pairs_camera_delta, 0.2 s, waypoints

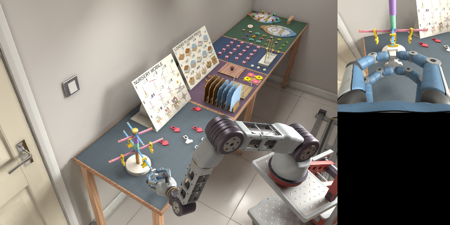R -68 294 1440, -52 -34 79, 85 -34 41, 15, tips 18 -17 131, 18 14 131, -18 9 128, -18 -8 128. Base. Camera 2047, 0 -76 -64

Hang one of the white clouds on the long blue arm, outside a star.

position x=-14 y=-14 z=+17 rotation rx=-0.3 ry=+0.3 rz=+0.0 grip=-14 thumb thumb_x=+0 thumb_y=+4 thumb_z=-3 index index_x=+0 index_y=-7 index_z=-4 middle middle_x=+0 middle_y=+0 middle_z=+0 ring ring_x=+0 ring_y=-1 ring_z=+0 | base forward=+0 left=+0 turn_left=+0.0
